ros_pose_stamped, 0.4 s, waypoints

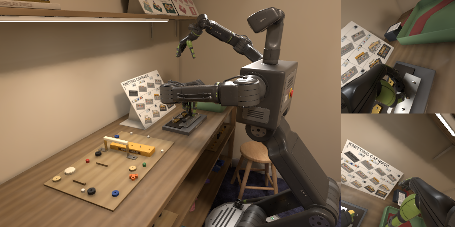R 562 -178 385, 0 0 -100, 100 0 0, 96, tips 15 -12 123, 21 106 124, 4 106 125, -13 107 122, -28 104 102. L 460 -90 53, -1 0 -100, -88 47 1, 29, tips 15 -25 124, 23 -68 125, 6 -69 125, -9 -40 61, -21 -39 56. Base. Camera -220 1031 574, 56 -74 -37, -80 -59 -1
right_pose: {position: {x: 0.5625, y: -0.1778, z: 0.3850}, orientation: {x: -0.707, y: -0.707, z: 0.001, w: 0.001}}
right_gripper: {position: 0.0960}
right_thumb: {thumb_x: 0.0150, thumb_y: -0.0120, thumb_z: 0.1231}
right_index: {index_x: 0.0211, index_y: 0.1056, index_z: 0.1242}
right_middle: {middle_x: 0.0040, middle_y: 0.1063, middle_z: 0.1253}
right_ring: {ring_x: -0.0125, ring_y: 0.1067, ring_z: 0.1216}
right_little: {little_x: -0.0281, little_y: 0.1044, little_z: 0.1022}
left_pose: {position: {x: 0.4595, y: -0.0897, z: 0.0535}, orientation: {x: 0.515, y: -0.857, z: -0.004, w: 0.005}}
left_gripper: {position: 0.0289}
left_thumb: {thumb_x: 0.0153, thumb_y: -0.0246, thumb_z: 0.1243}
left_index: {index_x: 0.0233, index_y: -0.0680, index_z: 0.1248}
left_middle: {middle_x: 0.0062, middle_y: -0.0689, middle_z: 0.1249}
left_ring: {ring_x: -0.0094, ring_y: -0.0399, ring_z: 0.0614}
left_little: {little_x: -0.0211, little_y: -0.0391, little_z: 0.0558}
base: {forward: 0.0000, left: 0.0000, turn_left: 0.000}

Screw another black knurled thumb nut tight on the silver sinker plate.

right_pose: {position: {x: 0.5625, y: -0.1788, z: 0.3847}, orientation: {x: -0.707, y: -0.707, z: 0.000, w: 0.001}}
right_thumb: {thumb_x: 0.0149, thumb_y: -0.0120, thumb_z: 0.1231}
left_pose: {position: {x: 0.4616, y: -0.0912, z: 0.0536}, orientation: {x: 0.841, y: -0.542, z: -0.003, w: 0.001}}
left_gripper: {position: 0.0296}
left_thumb: {thumb_x: 0.0150, thumb_y: -0.0243, thumb_z: 0.1243}
left_index: {index_x: 0.0233, index_y: -0.0682, index_z: 0.1248}
left_middle: {middle_x: 0.0062, middle_y: -0.0687, middle_z: 0.1249}
left_ring: {ring_x: -0.0093, ring_y: -0.0394, ring_z: 0.0644}
left_little: {little_x: -0.0209, little_y: -0.0389, little_z: 0.0588}
